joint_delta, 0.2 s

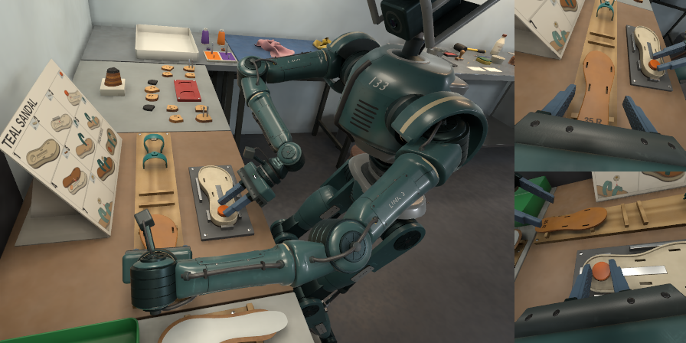R joints 81 0 -112 103 -156 82 107, 448 102 868, 76 17 -62, 22 -98 0, 31. L joints 62 30 -37 38 95 -93 89, 600 257 893, 2 -76 -65, -100 -2 0, 86. Torso joints 377. Base. Camera 559 692 1443, -23 -77 -60, -97 18 14

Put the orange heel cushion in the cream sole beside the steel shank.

R494500496496494496502496 B500500500
